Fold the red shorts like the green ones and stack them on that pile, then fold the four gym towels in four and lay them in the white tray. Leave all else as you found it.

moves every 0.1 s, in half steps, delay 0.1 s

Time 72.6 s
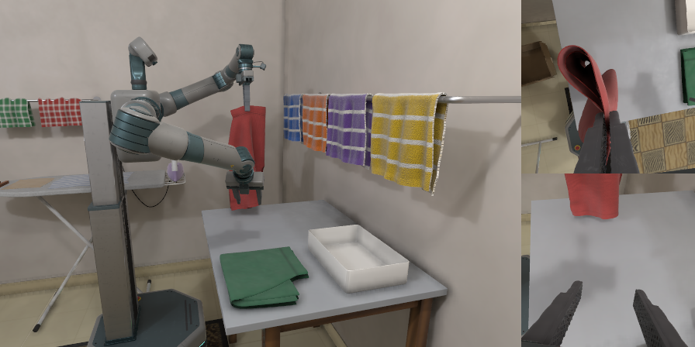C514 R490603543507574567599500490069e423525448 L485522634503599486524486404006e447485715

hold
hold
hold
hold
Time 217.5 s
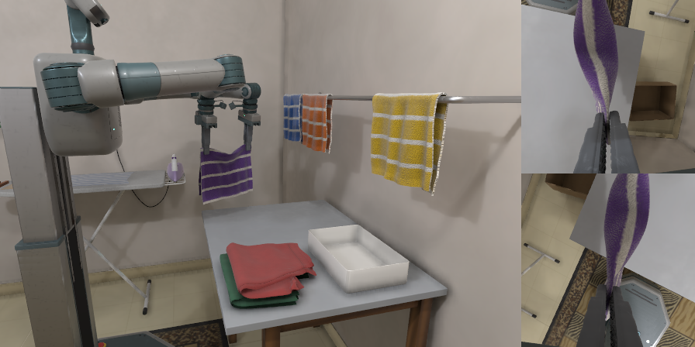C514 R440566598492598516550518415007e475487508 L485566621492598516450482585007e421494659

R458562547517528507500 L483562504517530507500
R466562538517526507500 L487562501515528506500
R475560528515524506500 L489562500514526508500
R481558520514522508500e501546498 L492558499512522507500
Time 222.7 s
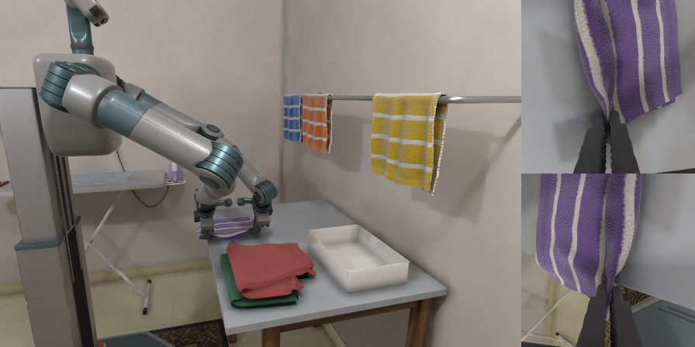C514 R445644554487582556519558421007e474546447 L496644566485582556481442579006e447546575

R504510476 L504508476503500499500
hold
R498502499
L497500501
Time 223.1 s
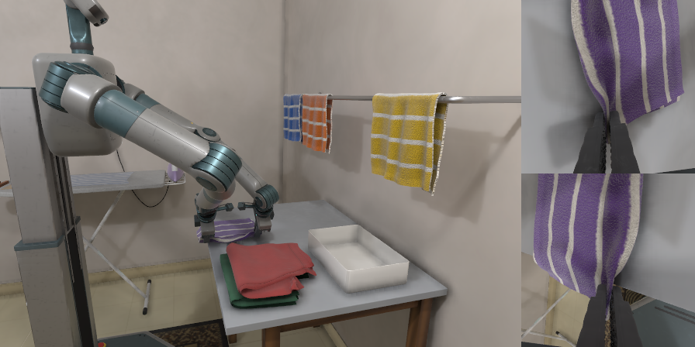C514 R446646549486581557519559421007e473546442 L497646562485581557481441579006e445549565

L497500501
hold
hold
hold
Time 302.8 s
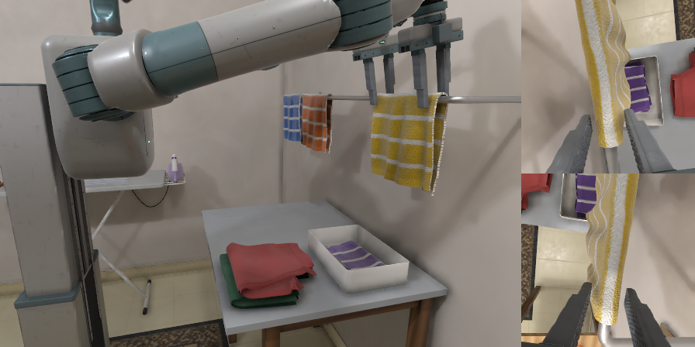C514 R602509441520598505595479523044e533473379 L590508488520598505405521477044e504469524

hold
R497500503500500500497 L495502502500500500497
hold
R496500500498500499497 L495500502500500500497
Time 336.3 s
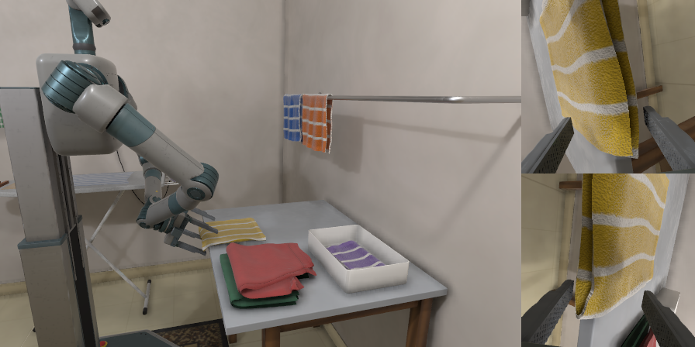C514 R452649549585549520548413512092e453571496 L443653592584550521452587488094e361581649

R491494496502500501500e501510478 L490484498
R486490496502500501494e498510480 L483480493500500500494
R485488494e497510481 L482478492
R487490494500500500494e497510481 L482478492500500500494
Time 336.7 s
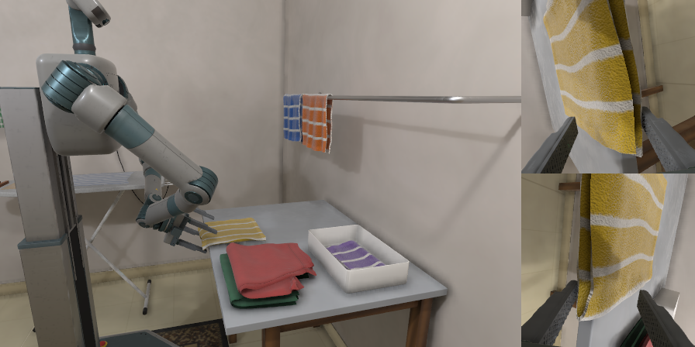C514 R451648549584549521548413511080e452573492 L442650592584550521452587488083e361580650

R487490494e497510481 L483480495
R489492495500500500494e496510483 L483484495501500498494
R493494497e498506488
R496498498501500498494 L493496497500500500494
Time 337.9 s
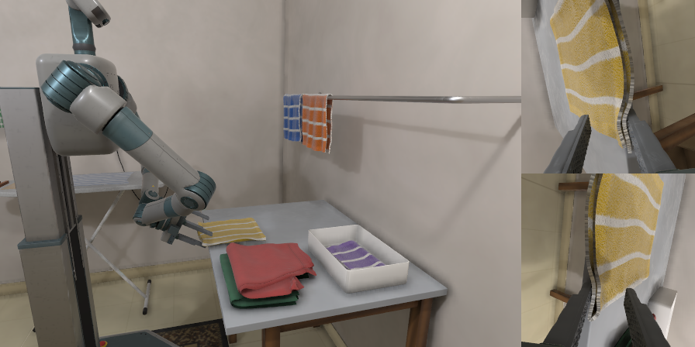C514 R449646549585549521548413511044e451576488 L438646591584550521452587488047e358579651

hold
R498502499
R498502499500500500497 L498502499502500501496
R498504499e499502491
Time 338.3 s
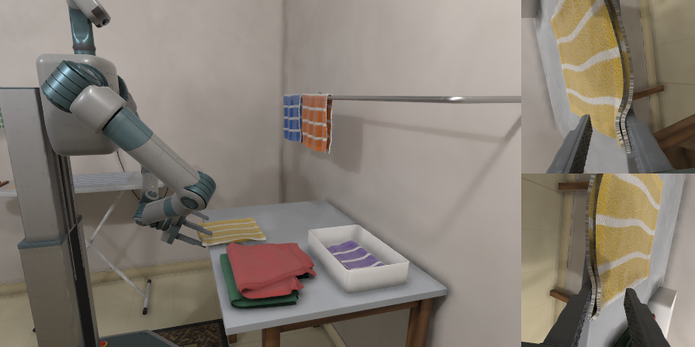C514 R449646549585549521548413511041e451576488 L438646591584549521452587488040e358579651

R498506499500500500494e496506483 L499504497500500500495
Re493510480 L497506497
R496508498500498500494 L495506496500500500494
R496508498e493512480 L495506496
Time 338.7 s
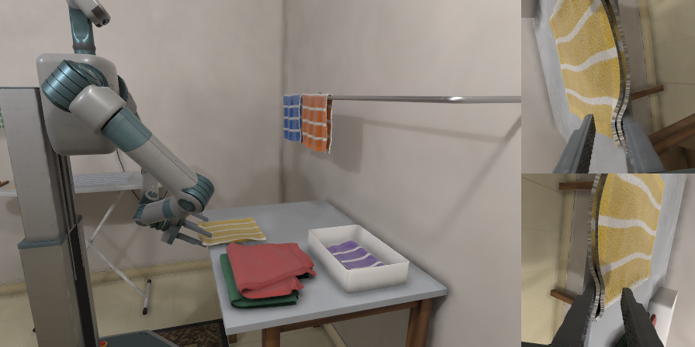C514 R448646549585549520548413512029e450577486 L438647591584550521452587488029e358579651

R496508498499500502494e492514477 L494506498500500500494
R496508498499500502500e491514476 L494508498
R496508498500500500494e491512481 L494508498500500500494
R494508498e491512481 L495508496
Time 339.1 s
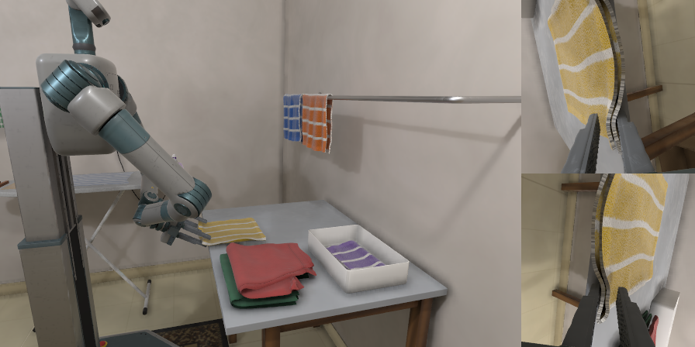C514 R448647549584550520549413512023e448580483 L437647591584550521452587488023e358580650

R494508498500500500494e491512481 L495506496500500500494
R494508498e491512481 L494506498
R497506497502500501497e491512481 L494506498500500500497
R494506498e489512480
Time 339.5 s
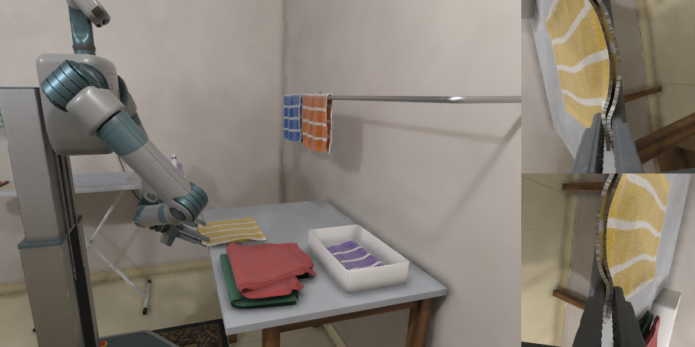C514 R447648549584550520549413512008e445582480 L437648591584550521452587488008e358580650

R495504496500500500497e490510483 L496504498500500500497
hold
R497504497
hold
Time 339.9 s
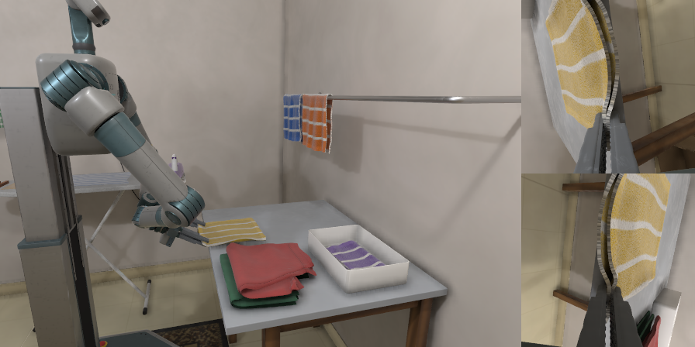C514 R447649549584550520549413512006e443584477 L436649591584550521452587488006e357580650

hold
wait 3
R503486499501500503500e508496486 L503486499500500504500
R508468501499500506500e519490482 L508470501499500506500
R516452503499500508504e531480483 L518452503499500508500
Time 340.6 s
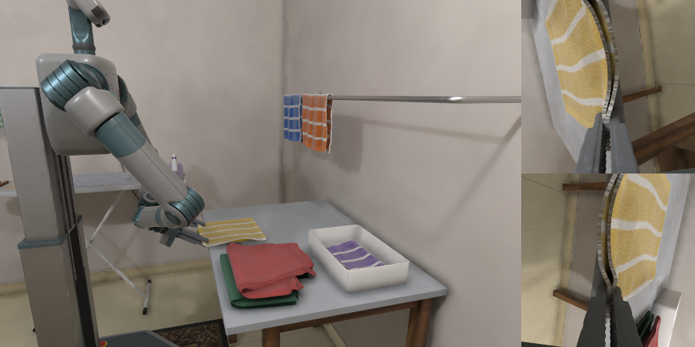C514 R447648549584550521549414512006e443584477 L436648591584550521451587488006e357580650

R522444505499500508500e539470491 L524444504499500508500
R530440506499500508500e544464493 L532440507498500510500
R537436509499500508500e548458495 L537438509498500510500
R545434511498500510500e553454494 L545434511497500512500
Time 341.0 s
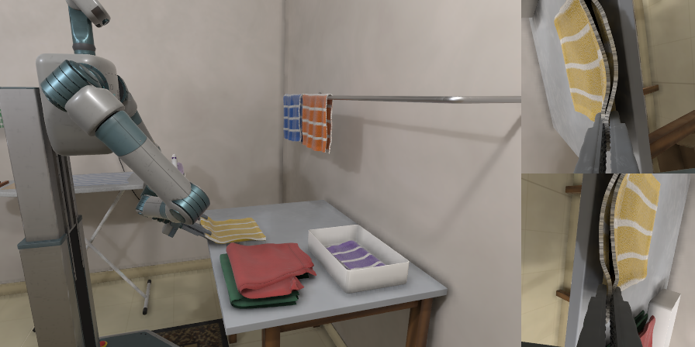C514 R450640549581555520553416513006e448581474 L440640592581554520447584488006e361576654

R551430513498500510500e555448493 L552432511497500512500
R557428514497500512500e556444491 L555428513497500512500
R560424513497500512500e556440491 L558424512497500512500
R559422510498500510500e554438491 L560420508498500510500
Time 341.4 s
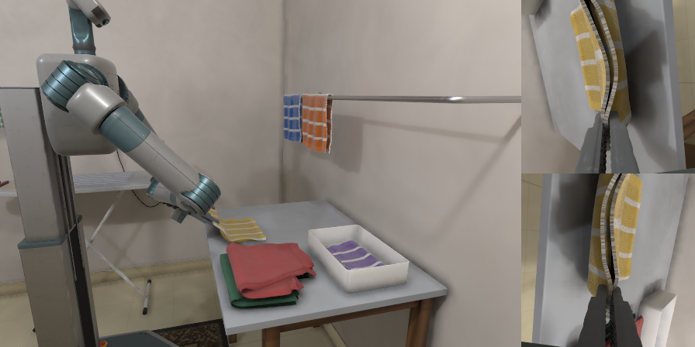C514 R459628552577560519558420514006e457573473 L449628594577560519441580486006e368571658

R560418506499500508500 L560416506497500507500
R562414503499500506500 L562414503498500506500
R563412501499500506500 L564412499499500506500e573460507
R563412496498500506500 L563412495499500506500e581458504
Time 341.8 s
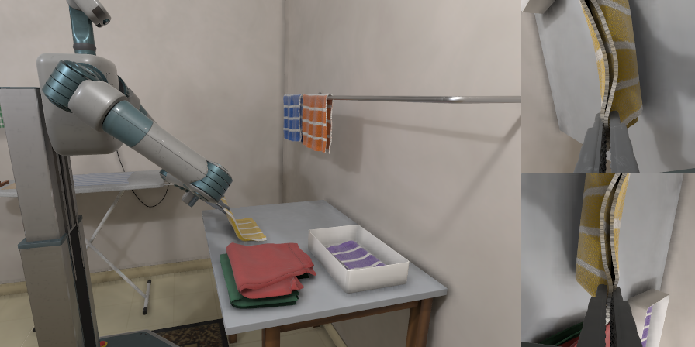C514 R468616553574564519563424515006e466563470 L458616595574564518437576485006e377564661

R566412493498500506500 L566410493499500508500
R565412491499500506500 L564412493499500508500
R565410491499500506500e542424474 L565410491498500506500
R561410489e539424475 L561412489498500504500
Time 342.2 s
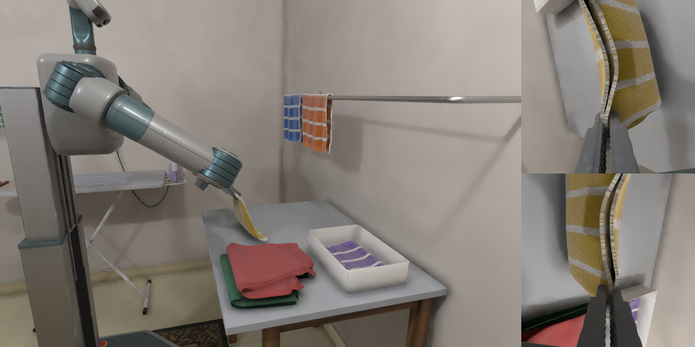C514 R481599553571568518566427516006e473552466 L470599595571568517434573484006e390558661

R562412487498502504500e536424476 L561412489
R560416487 L561416485499500502500
R559418484 L559418484
R555422482 L558420481499500502500
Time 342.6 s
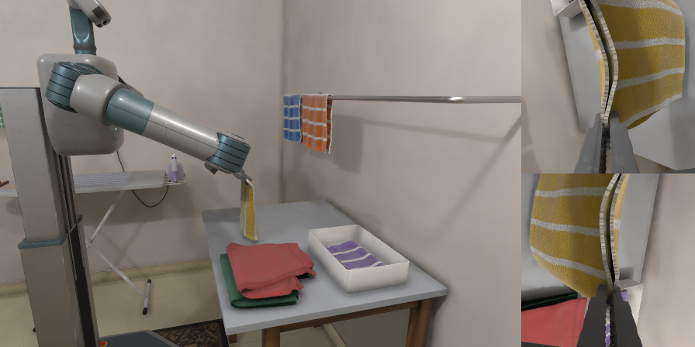C514 R492584551570570517568428516006e479539462 L481584593570570517432572484006e402551659

R554424480500500500500 L555424482
R552428481 L552428481
R549432482 L548432479
R545438480499500502500 L544436480
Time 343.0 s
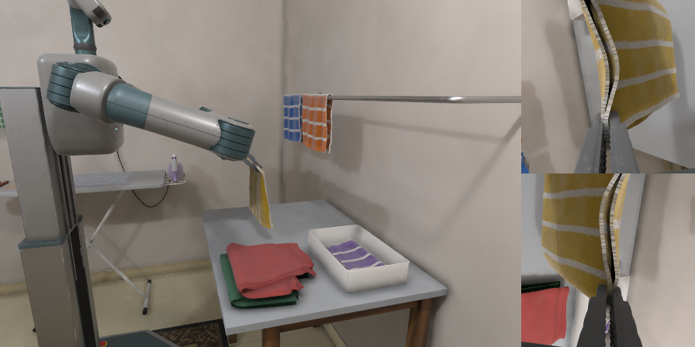C514 R501570548569570517568429516006e482530457 L491571590569570517432571484006e413545655

R541444481 L541442481
R537450481e509452473 L538448483501500503500
R530456485 L532456486
R520470489 L520470489
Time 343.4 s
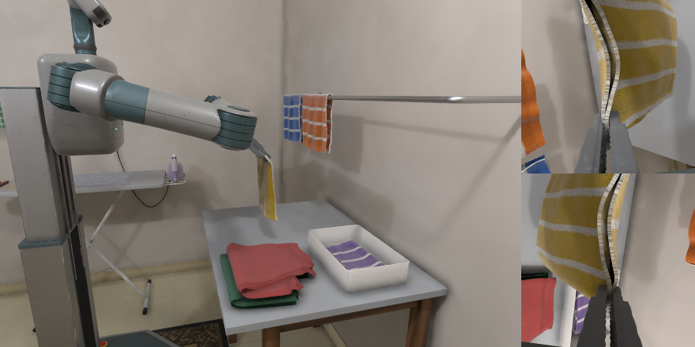C514 R509560545569571517569429517006e484522452 L499561587569571517431571484006e422539651

hold
hold
hold
hold
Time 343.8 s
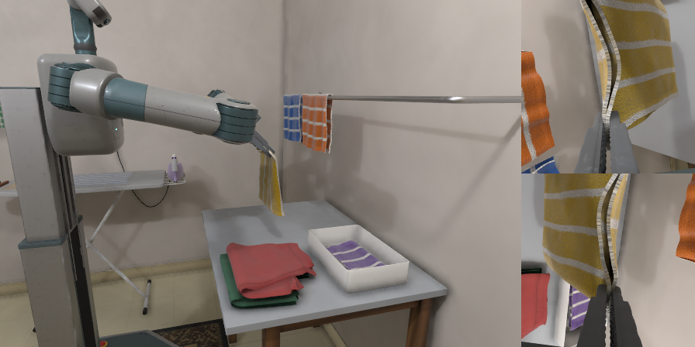C514 R512557544569571517569429517006e484519450 L502557586568571517431570484006e425537649

hold
hold
R499502497
L496502500
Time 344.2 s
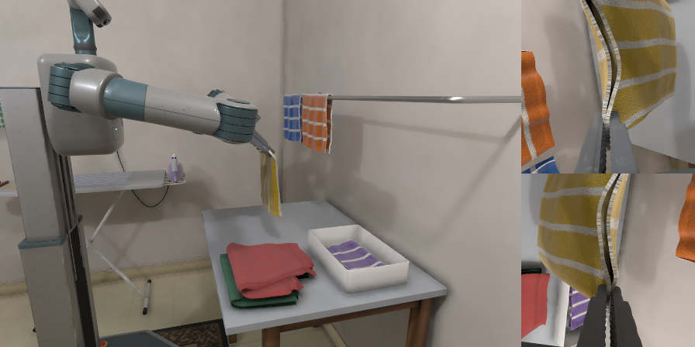C514 R512557544569571517569429517006e484519450 L502557586568571517431570484006e425537649

hold
hold
L498500499
hold
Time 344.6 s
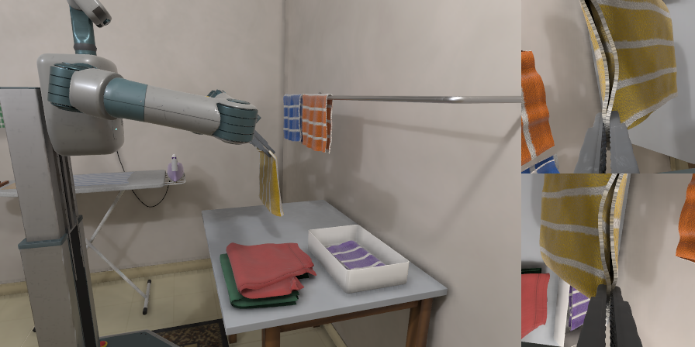C514 R512557544569571517569429517006e484519450 L501557586568571517431570484006e425537649

hold
B501498500
B504492500
B509482500
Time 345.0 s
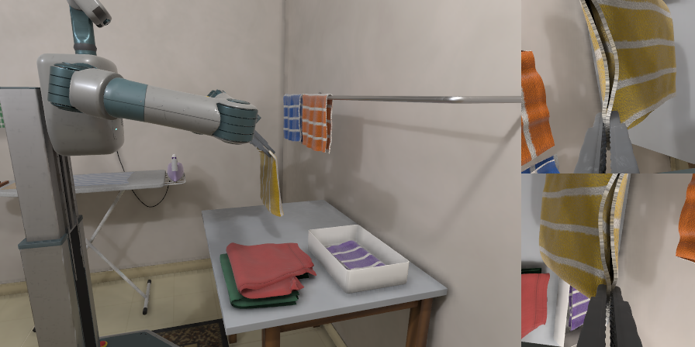C514 R512557544569571517569429517006e484519450 L502557586568571517431570484006e425537649

B514470500
B519460500
B523452499
B526447499
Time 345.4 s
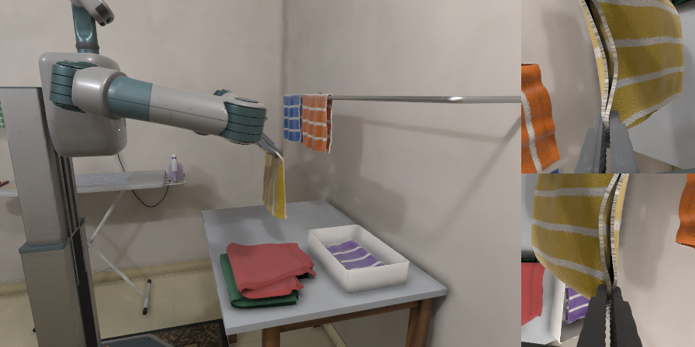C514 R520556534569571516569429517006e492519440 L509557577569571517431571484006e433537638

B527443500
B528441500
B528442500
B526445499
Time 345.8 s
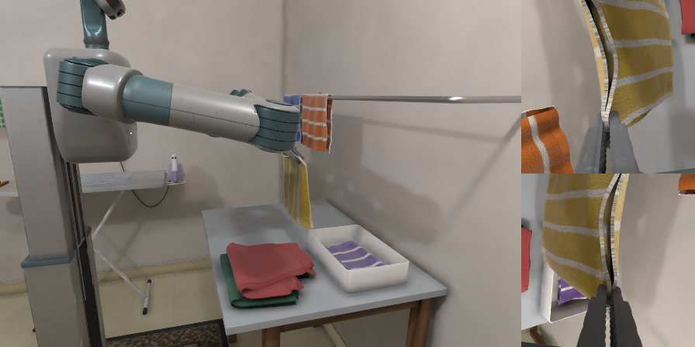C514 R537557512569571517569429516006e509519419 L527557555568571517431570484006e450537618

B524450499
B521456499
R495500502500500500500 B517464500
B512474500
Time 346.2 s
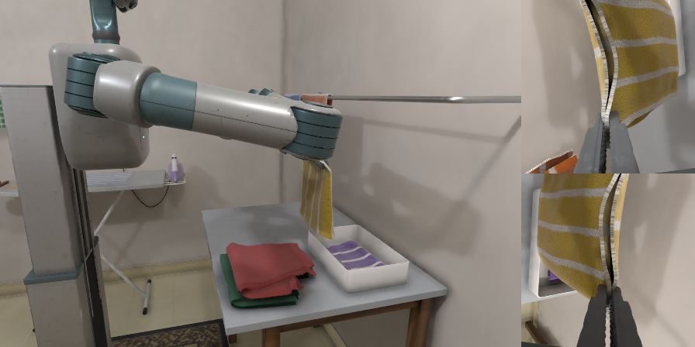C514 R553557492569571517569429516006e524519400 L543557535568571517431570484006e466537599

B507485500
hold
hold
hold
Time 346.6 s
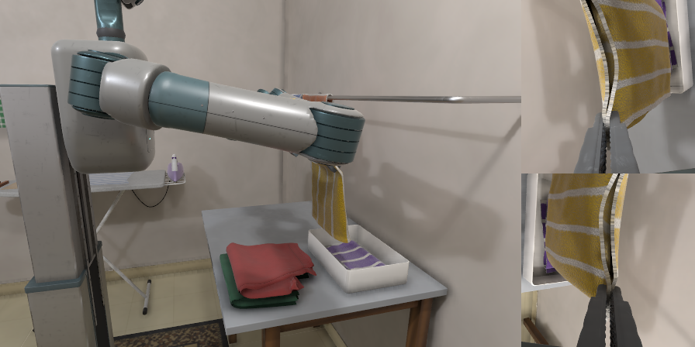C514 R558557486568571517569429516006e530519393 L548557528568571517431570484006e471537592

R498500499
L502502494500500500500
hold
hold
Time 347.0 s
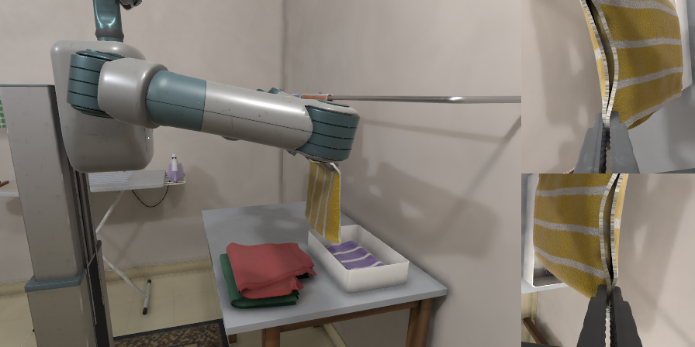C514 R557557487569571517569429516006e529519394 L547557530569571517431571484006e471537592

hold
hold
hold
hold
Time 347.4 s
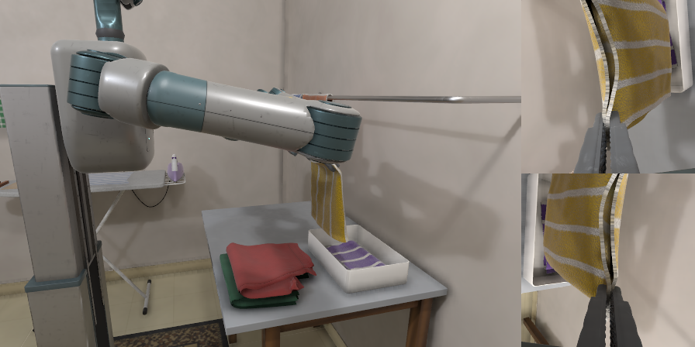C514 R558557487569571517569429516006e530519393 L547557529569571517431571484006e471537592

hold
hold
hold
hold
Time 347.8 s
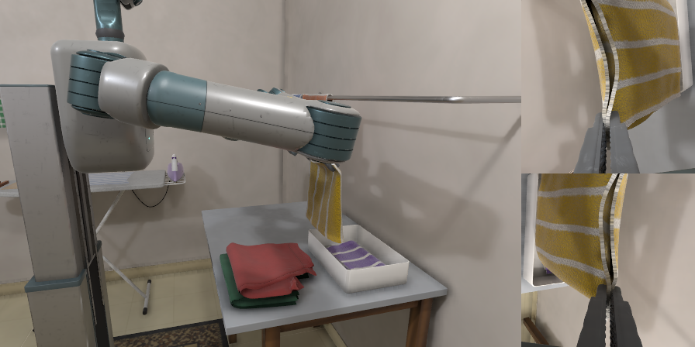C514 R558557487569571517569429516006e530519393 L547557529569571517431571484006e471537592

hold
hold
hold
hold
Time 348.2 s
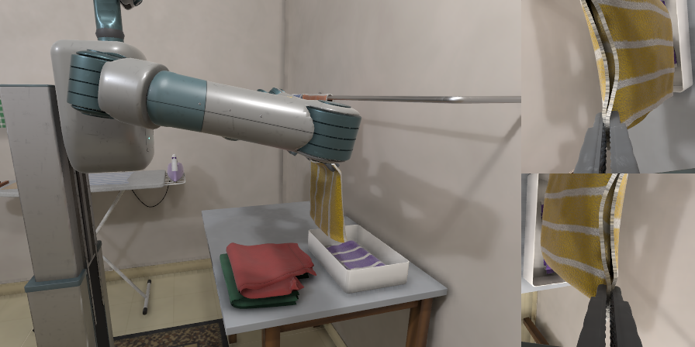C514 R558557487569571517569429516006e530519393 L547557529569571517431571484006e471537592

hold
hold
hold
hold
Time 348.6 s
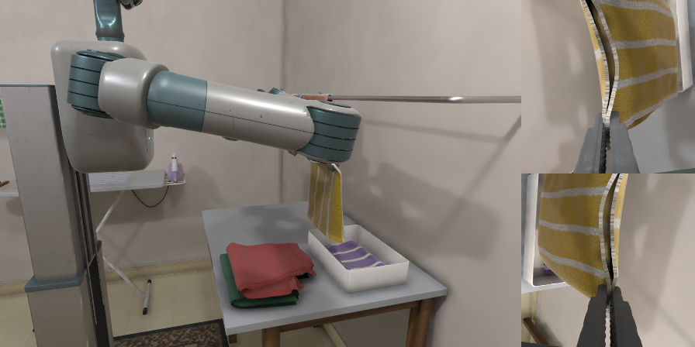C514 R558557487569571517569429516006e530519393 L547557529569571517431571484006e471537592

hold
hold
hold
hold
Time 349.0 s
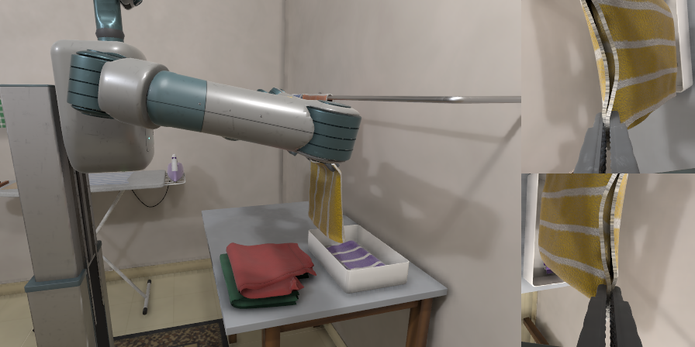C514 R558557487569571517569429516006e530519393 L547557529569571517431571484006e471537592

hold
hold
hold
hold
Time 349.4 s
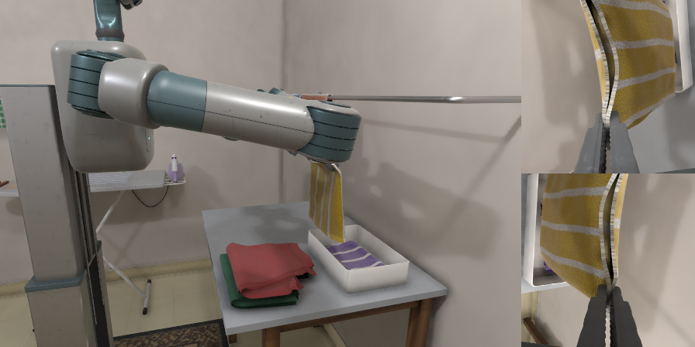C514 R558557487569571517569429516006e530519393 L547557529569571517431571484006e471537592

hold
hold
hold
hold
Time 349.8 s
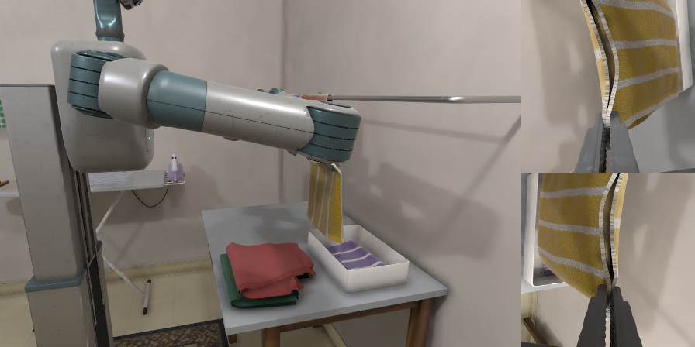C514 R558557487569571517569429516006e530519393 L547557529569571517431571484006e471537592

hold
hold
hold
hold
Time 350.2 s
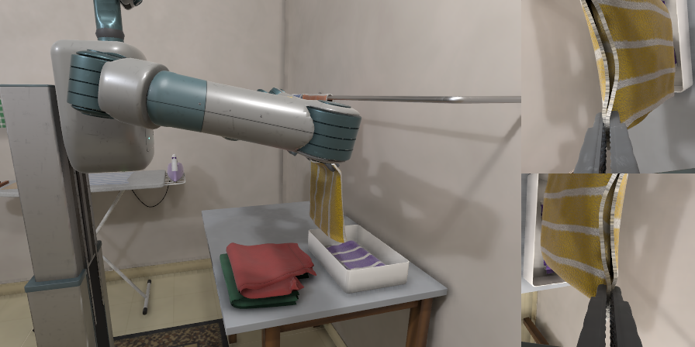C514 R558557487569571517569429516006e530519393 L547557529569571517431571484006e471537592

hold
hold
R506506496 L506506496
R514512493 L514512493
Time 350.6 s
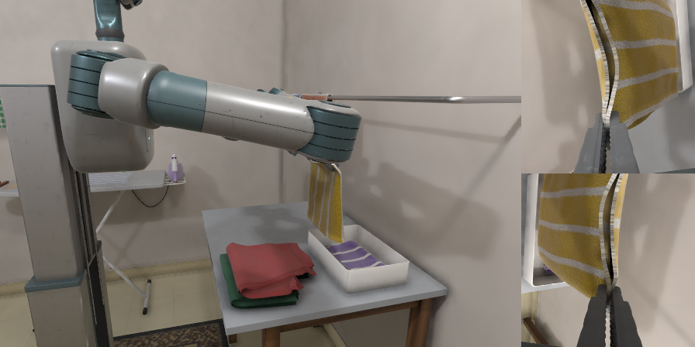C514 R558557487569571517569429516006e530519393 L547557529569571517431571484006e471537592

R522520490 L522520490
R525524487 L525524487
R527528488 L528526486
R528530486 L528528486
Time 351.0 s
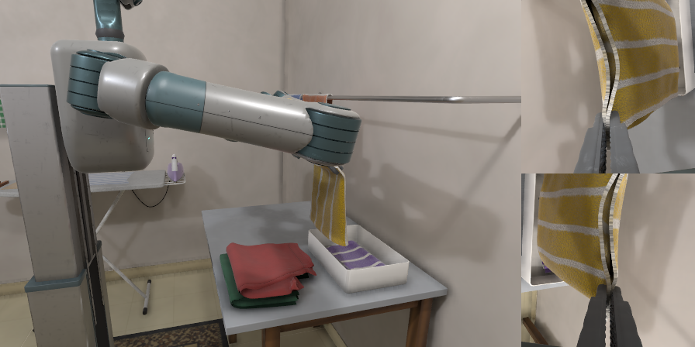C514 R561559486568571517569430516006e529520391 L551559528568571517431570484006e472538590

R529532488 L527532488
R528536490 L528536490
R528540490 L528540490
R527542492 L527542492
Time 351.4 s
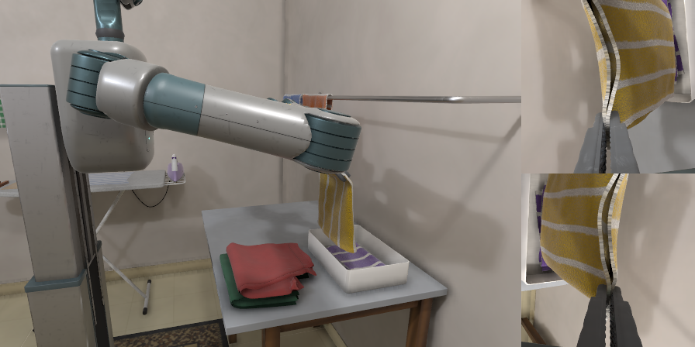C514 R566565484569571516569430516006e528523388 L556564526568571517431570484006e473540588

R525546491 L525546493
R524550495 L524548495
R522554494 L522554494
R521556496 L521556496
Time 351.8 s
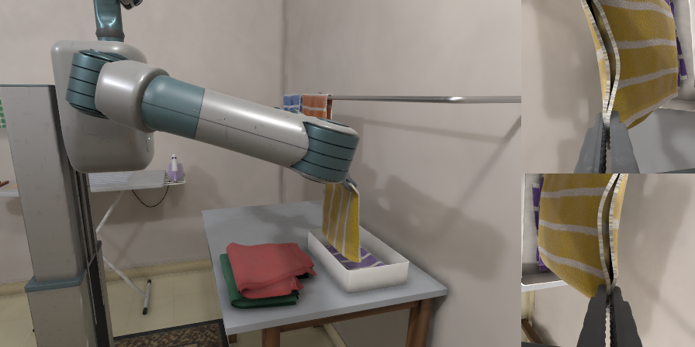C514 R571572482569571517569430516006e527527386 L561572525568571517431570484006e473544585

R518558499 L518560499
R515560500 L515560500
R514558502501498498500e495518507 L514560502499500497500
R515558504e494520508 L517558505
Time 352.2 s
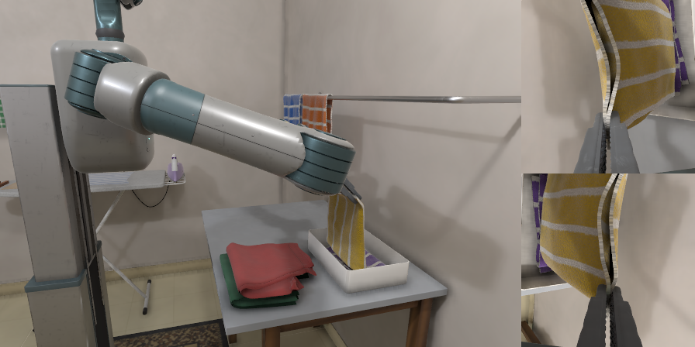C514 R575582482569571516569429516006e525532386 L565582524568571517431570484006e472548583

R525552507500498496500e495520511 L525554507500500496500
R534548508501500494500e496522515 L533546510502500494500
R541540511501500492500 L541540511503500493500
R545534513504500491500 L545534511502500490500
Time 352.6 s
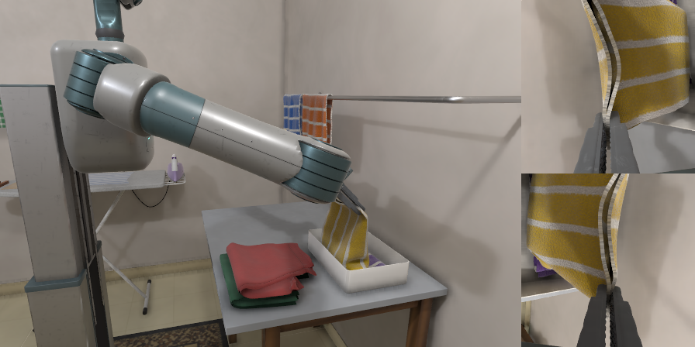C514 R579591483570570517567428517006e524536387 L569591525570569517432572484006e471552581

R548526514504500491500 L547528512502500490500
R549522512502500490500 L549522512502500490500
R549516512502500490500 L548516514502500490500
R547514512502500490500 L546514513502500490500
